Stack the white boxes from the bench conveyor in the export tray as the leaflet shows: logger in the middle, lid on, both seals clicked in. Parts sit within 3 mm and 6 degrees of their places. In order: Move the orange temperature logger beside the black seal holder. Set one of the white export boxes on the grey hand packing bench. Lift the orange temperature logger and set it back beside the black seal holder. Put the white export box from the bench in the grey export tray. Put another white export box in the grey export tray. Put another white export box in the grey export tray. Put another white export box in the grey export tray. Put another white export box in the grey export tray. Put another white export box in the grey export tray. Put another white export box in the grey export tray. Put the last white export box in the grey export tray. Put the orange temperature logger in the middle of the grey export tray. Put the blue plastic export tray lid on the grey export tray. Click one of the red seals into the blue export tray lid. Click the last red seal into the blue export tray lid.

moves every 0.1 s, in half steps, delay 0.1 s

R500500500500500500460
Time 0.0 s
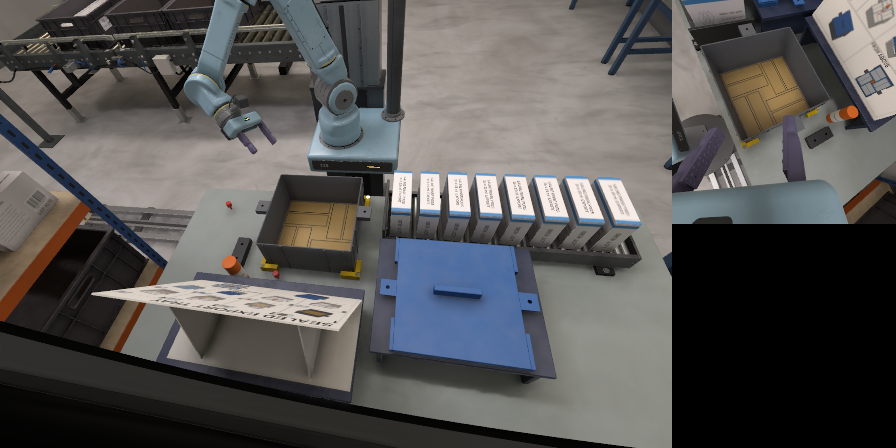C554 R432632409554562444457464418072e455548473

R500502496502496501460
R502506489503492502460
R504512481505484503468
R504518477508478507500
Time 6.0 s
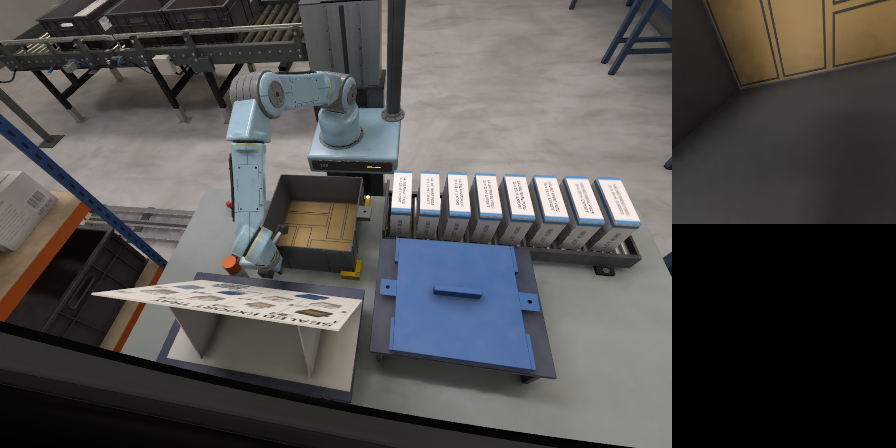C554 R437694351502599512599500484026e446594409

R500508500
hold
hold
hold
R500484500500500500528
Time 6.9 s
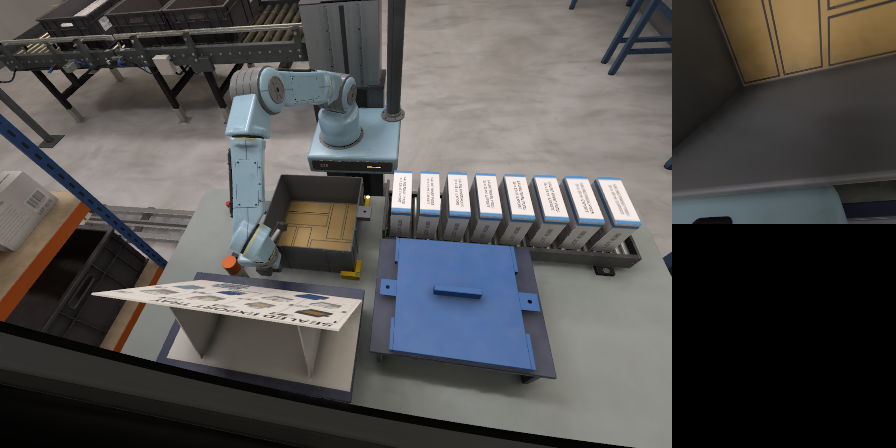C554 R437688351502599512599500484052e447591411

R497420494500494500500
R493442496500474500500
R487466502500450500500
R481482505503432499500
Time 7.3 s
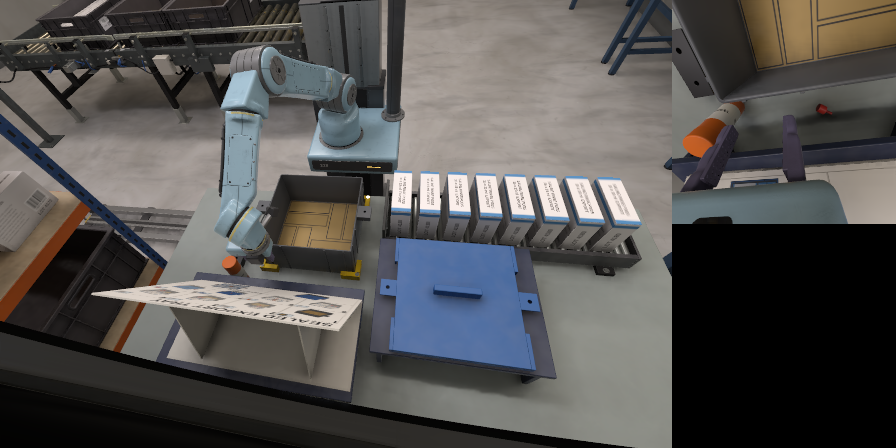C554 R436672351501599512600500492054e449584416

R476486509504422500500
R476488509504420500500
R475488511505418503500
R473488510508416507500
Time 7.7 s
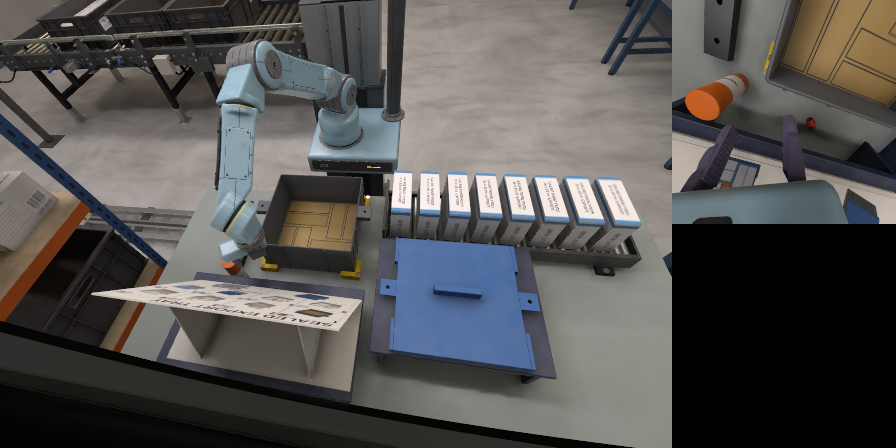C554 R431668352493599513589500545054e446582418

R473490510509418508500
R471492511507418511500e492484518
R468496511507418516500e492480521
R467496509507418520500e499478522
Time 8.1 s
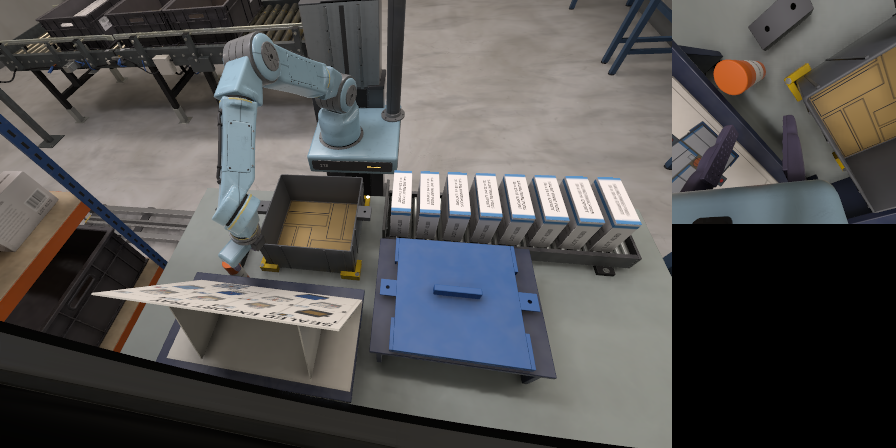C554 R425666355479597511545500589054e445579421

R467498509504420525500
R464500509499422530500
R465500508494426534500
R469502505490442529500
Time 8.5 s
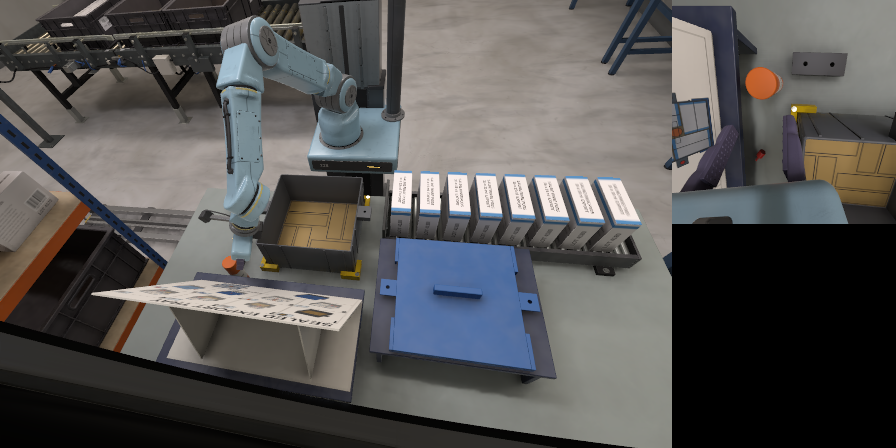C554 R418666357458591494486500599054e446574427

R477502503488454525500
R479502504489460524500
R485502503488466521500
R485502503487474518500
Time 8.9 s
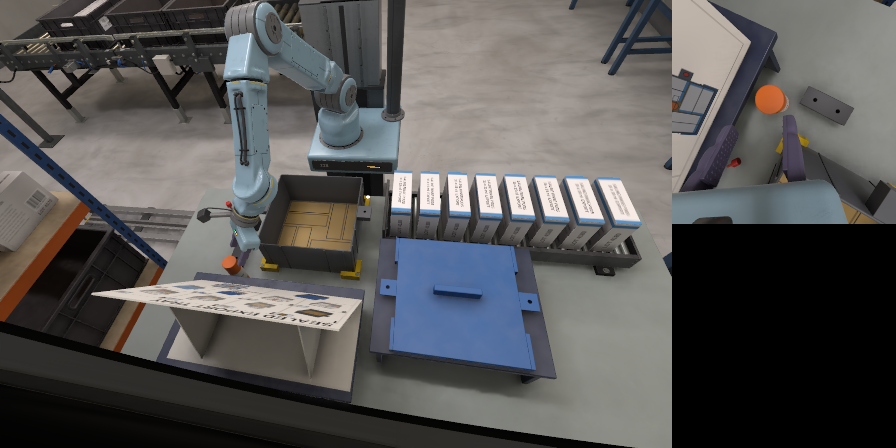C554 R412666357447579469450500586054e449569430

R487502502488480516500
R487502502489480515500
R488500500488482514500
R490500501489486512500
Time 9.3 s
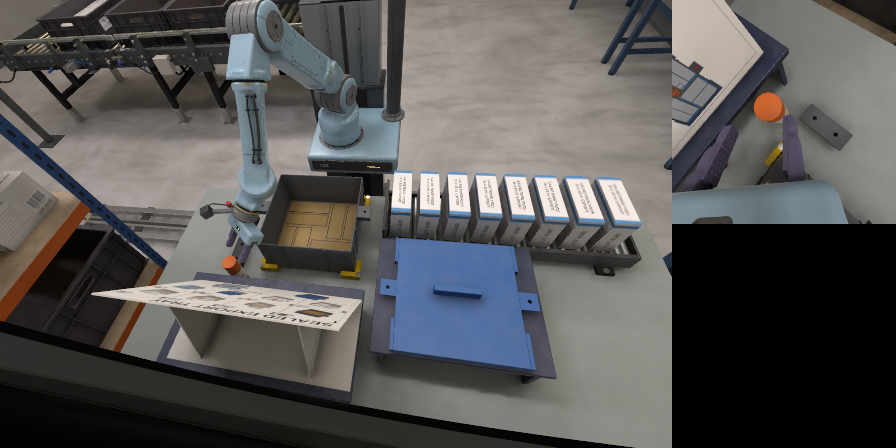C554 R409667358445569453435500576054e449568431

R494500499491490508500
R496500500494492506500
hold
hold
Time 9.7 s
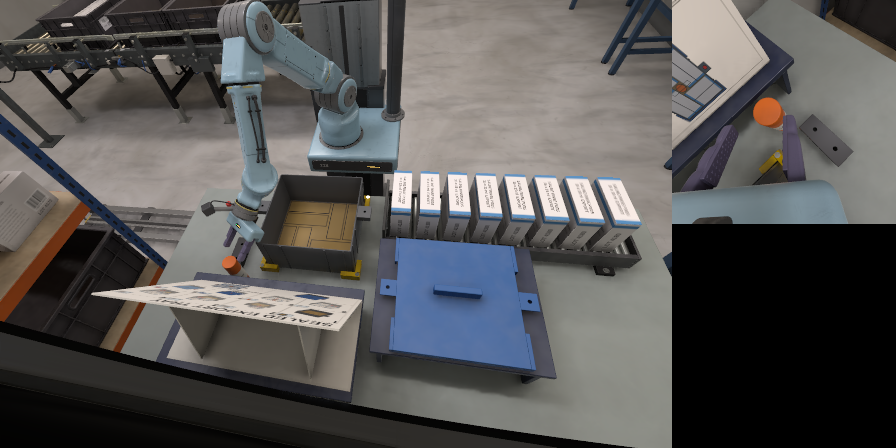C554 R408667358445562444429500570054e444569433

hold
R494508490
R489516480
R485522475
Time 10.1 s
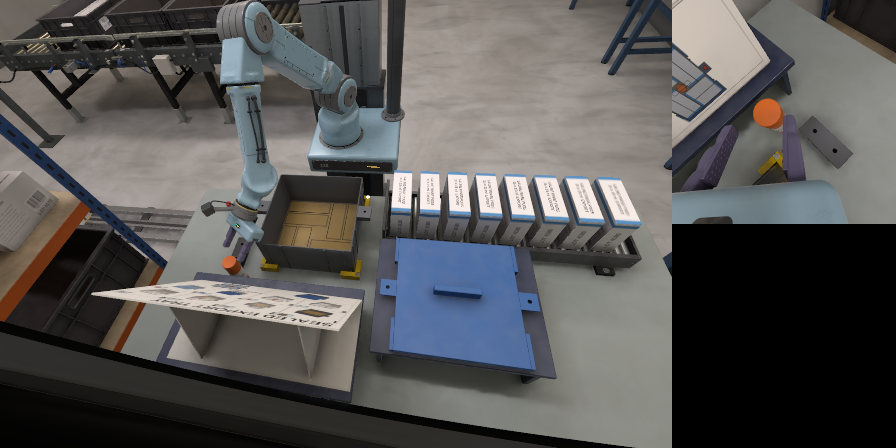C554 R407667357445561444429500570054e443570433

R484522479
R490514485
R494508490
hold
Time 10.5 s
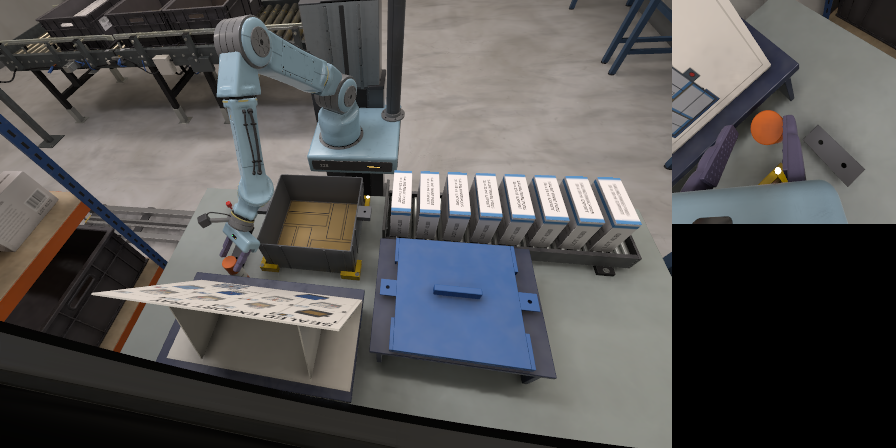C554 R404671353445562444429500570054e441574429

hold
hold
R500500500500500500460
R500502500500500500460
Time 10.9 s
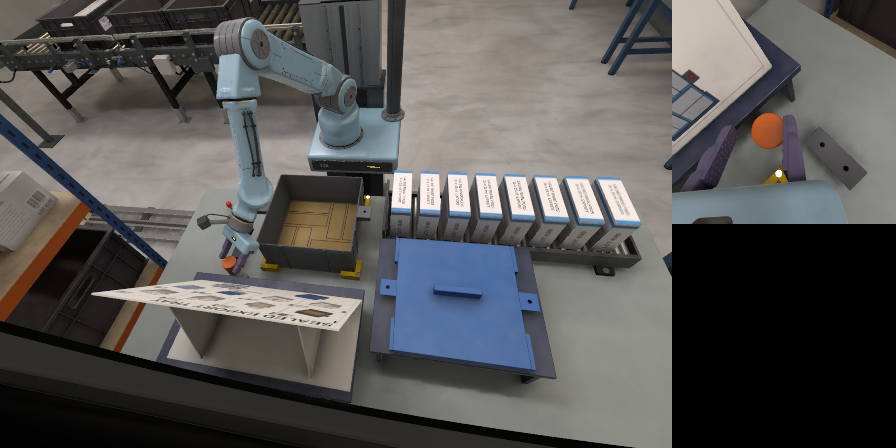C554 R404672352445561444429500570054e441575428

R500500500500500500460
R500500500500500500460
R500500500500500500490
R500500500500500500490
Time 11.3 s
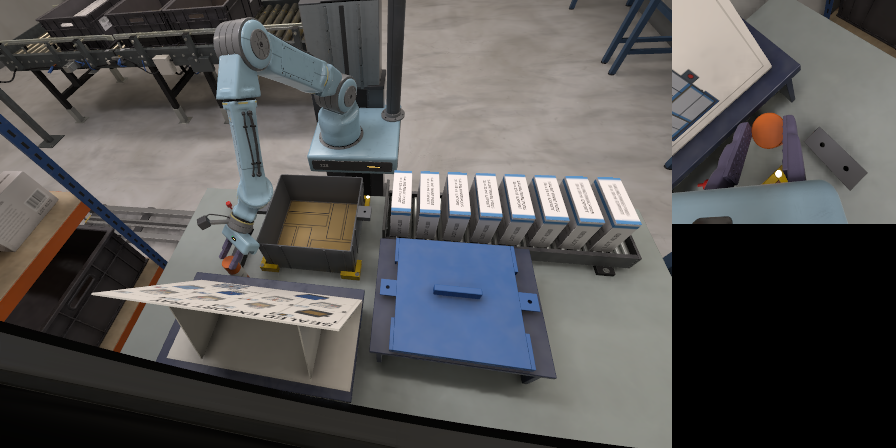C554 R404672352445561444429500570036e441575428

R500496500500500500490
R500484500
R501468498
R500448500
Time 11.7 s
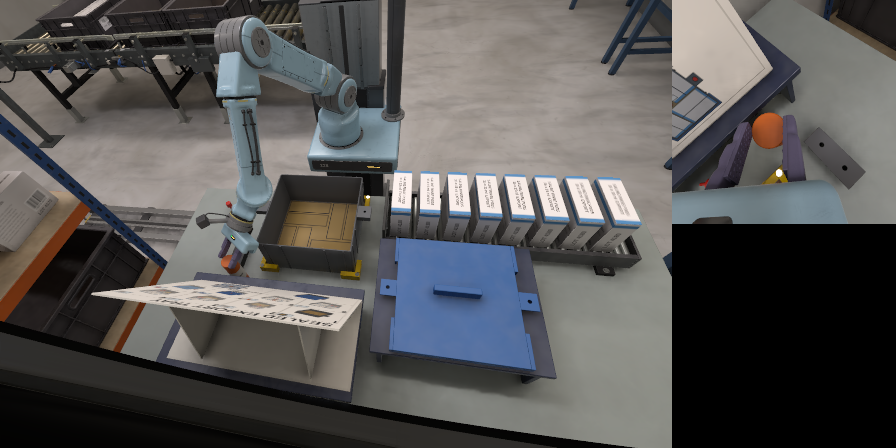C554 R404671352445561444429500570036e441574429

R500430500
R500414500
R500408500
R496418507500502500500
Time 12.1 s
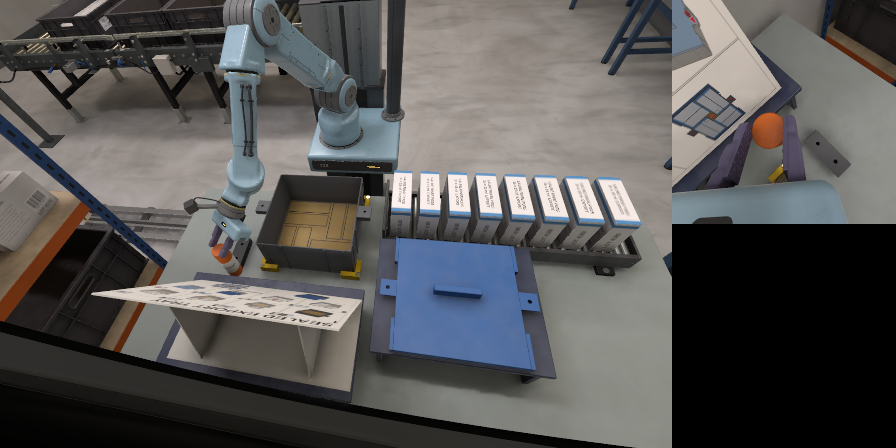C554 R404654352445561444429500570036e448566435

R495436516500506500500
R492470534500510500500
R487502555500514500500
R478526573502520501500
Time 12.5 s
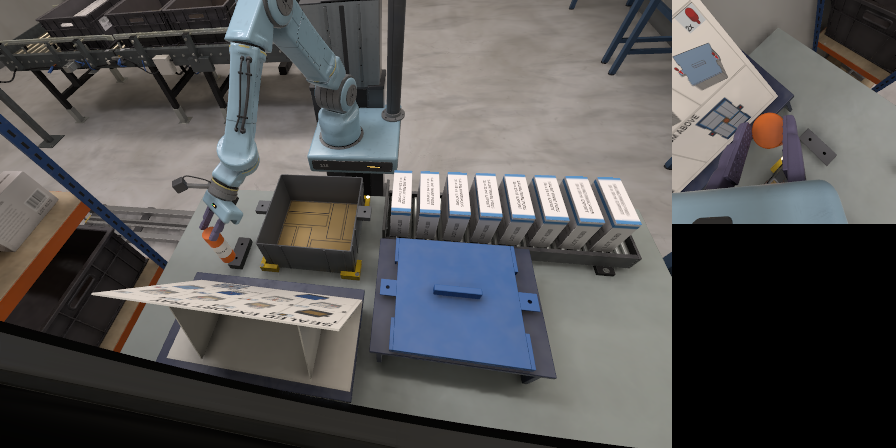C554 R403643358442562447432500574036e456559441

R479538585502524501500
R480544590502524501500
R478546594502524501500
R478544589502524501500
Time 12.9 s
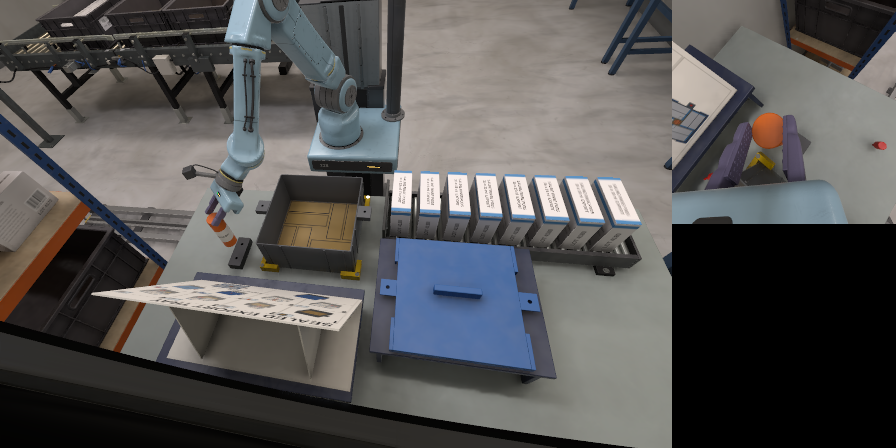C554 R398652376433562458446499584036e454558445

R481542584500522500500
R485538574500520500500
R488532557502516501500
R490528541502512501500
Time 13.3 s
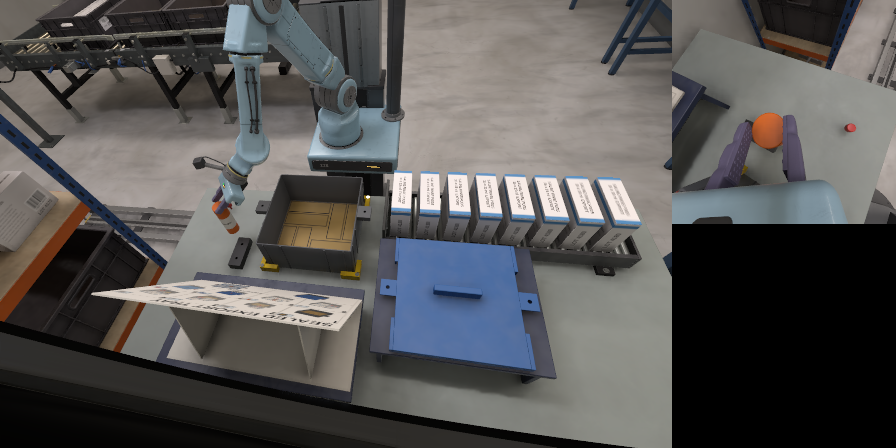C554 R394660393427561469460499592036e450559446

R493526528500508500500
R496522519500504500500
R498518511
R499512506500502500500
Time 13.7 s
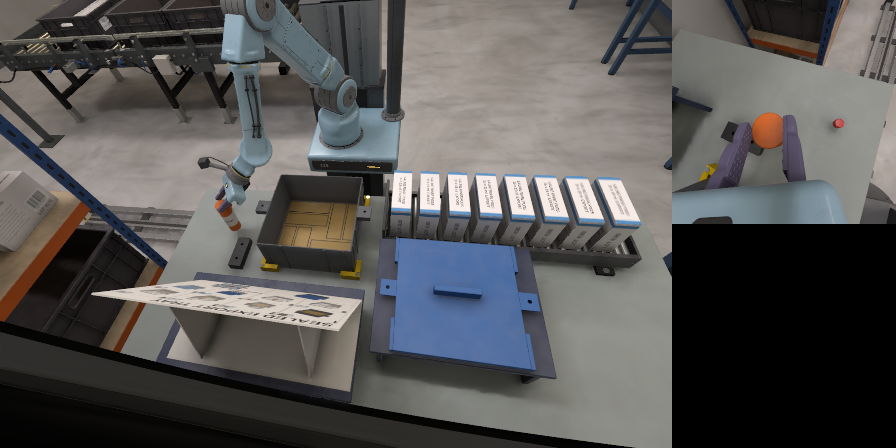C554 R392666399426561473464498593036e447561444

R498508503
hold
hold
hold
R497514498495500516500
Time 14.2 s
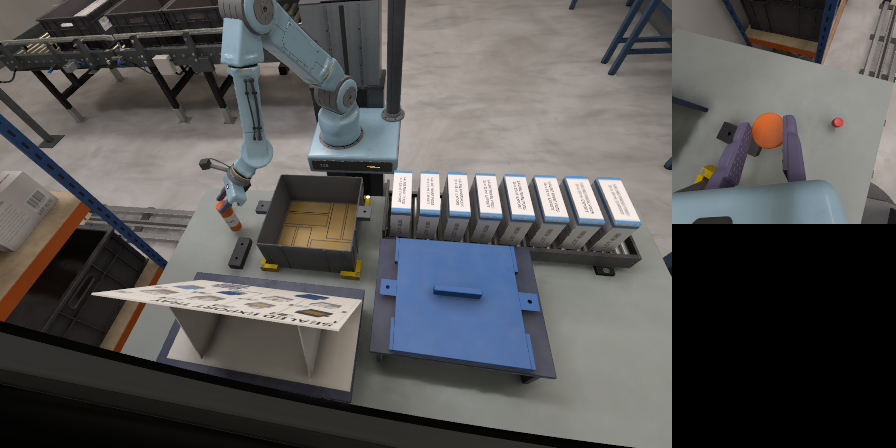C554 R392667400426561474465498594036e446562443

R493528496493500528500
R494530494494500522500
R498518499
R501512503
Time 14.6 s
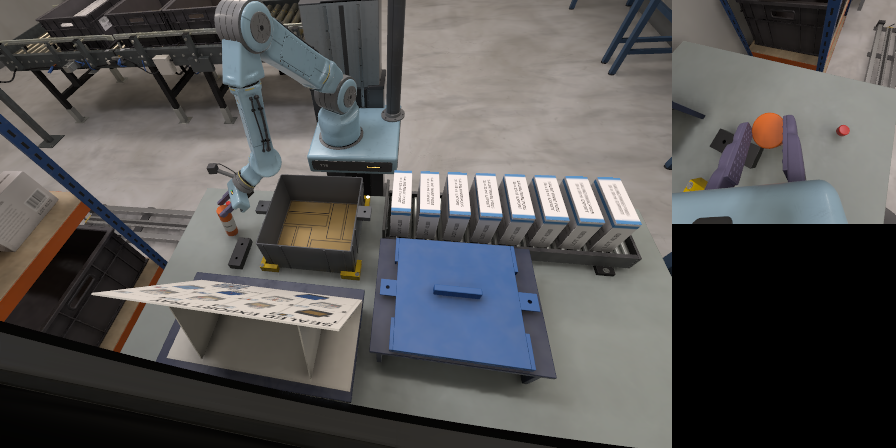C554 R391672399418550472466497594036e443568435

R500516500
hold
hold
R501518498
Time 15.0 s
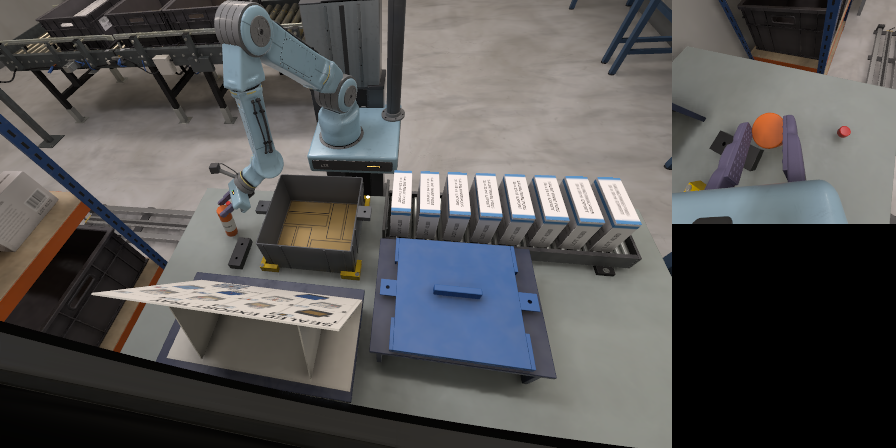C554 R391672399417548471466498594036e442569434

hold
hold
hold
R494510499504498493500
R488506497503500488500
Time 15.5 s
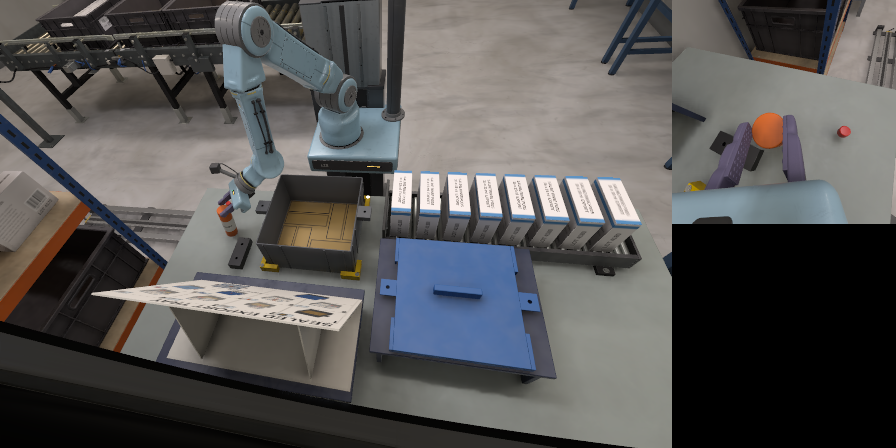C554 R391672399417548471466498594036e442569434

R483504497503500483500
R482504494505498480500
R484504495505498484500
R490504497503500490500
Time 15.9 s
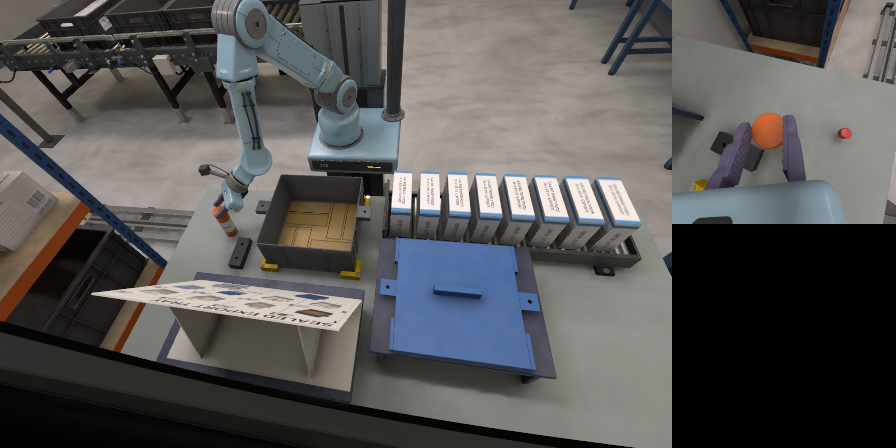C554 R387672398424559472465500594036e441567439

R495502497501500494500
R498502499
hold
hold
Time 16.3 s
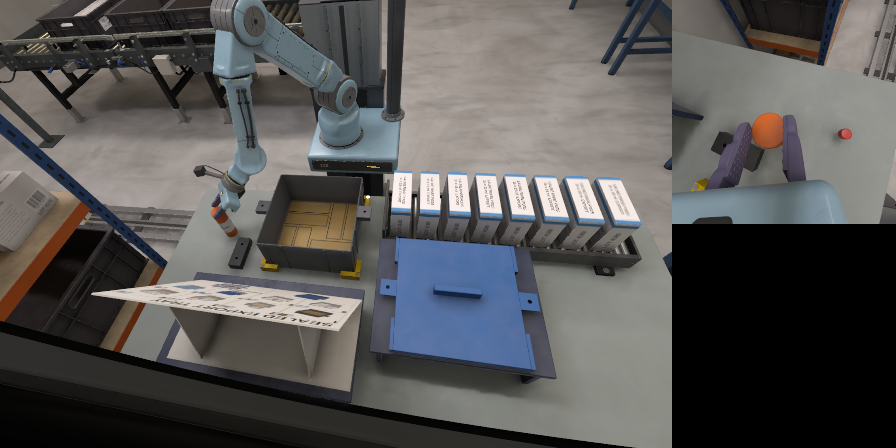C554 R386672398426562473465500594036e440566441

R500504500500500500519
hold
hold
hold
hold
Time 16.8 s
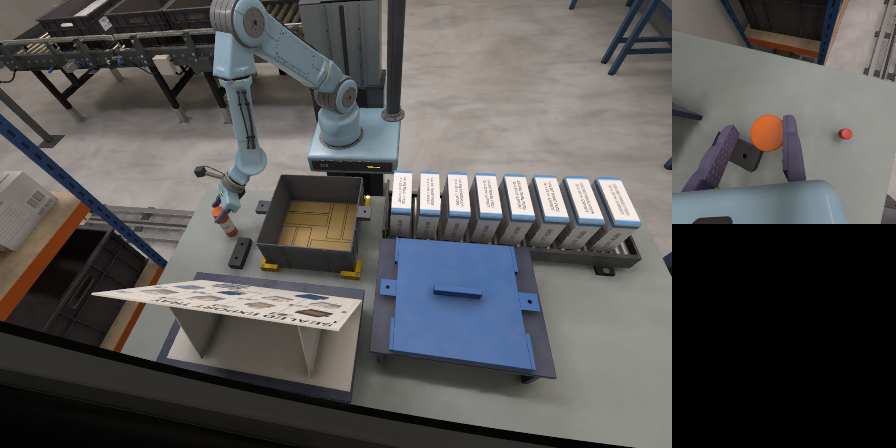C554 R386673398426562473466500594055e440567440

hold
R500492500
R500478500
R500464500
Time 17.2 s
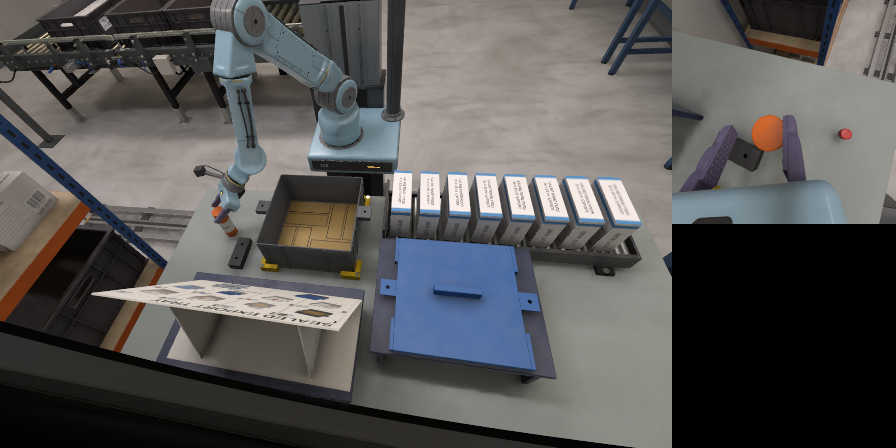C554 R386672398426562473465500594055e440566441

R500454500
R500460500
R500470500
R498484499
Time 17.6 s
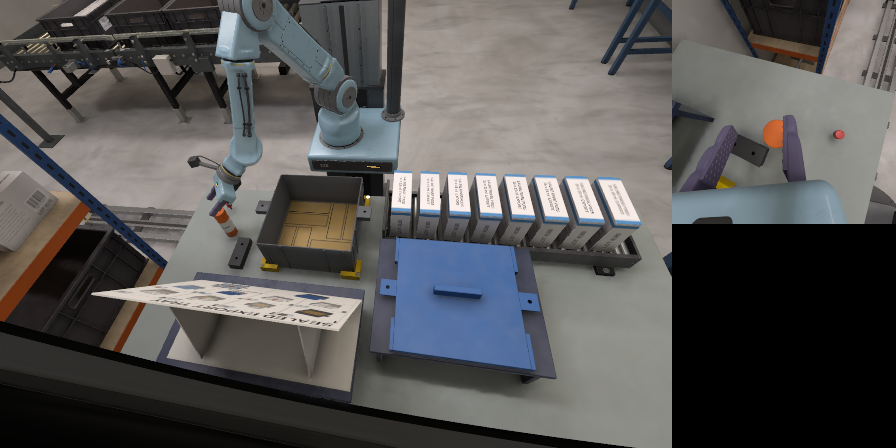C554 R386663398426562472465500594055e445561445

hold
hold
hold
R500496500
R500482500e496482502
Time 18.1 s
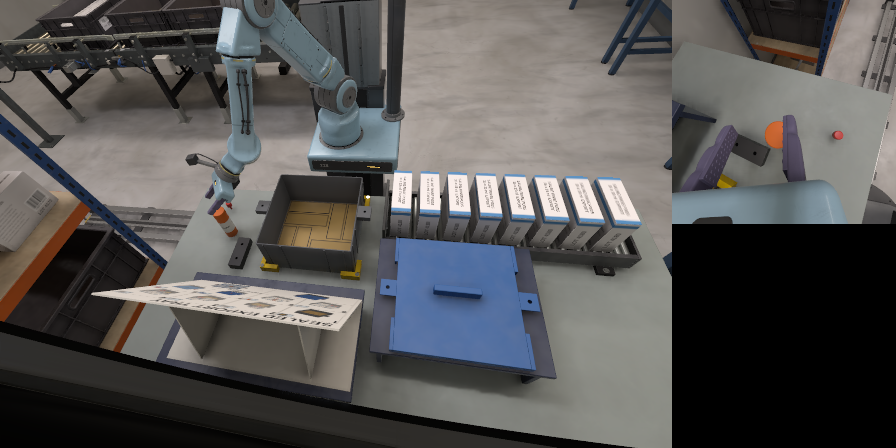C554 R386661398426562473465500594055e446560446

R502468501e496468500
R500464500e497462498
R500474500e498472499
R500486500e500486500
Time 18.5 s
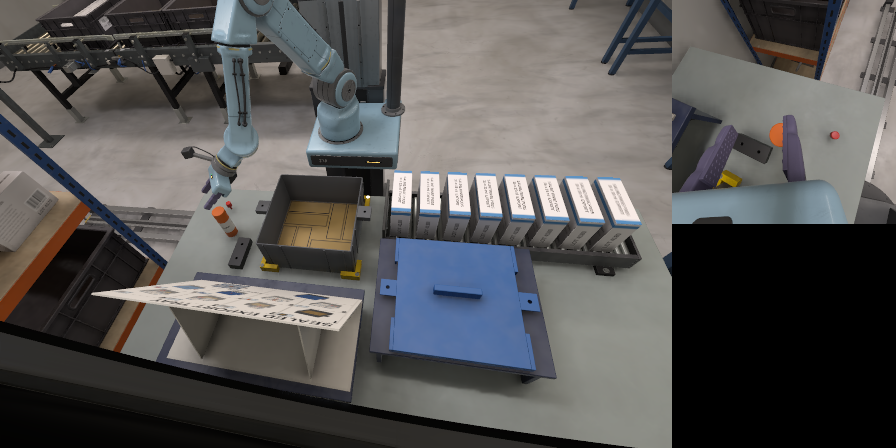C554 R386655398426562473465500594055e446554447

hold
hold
hold
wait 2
B500500504
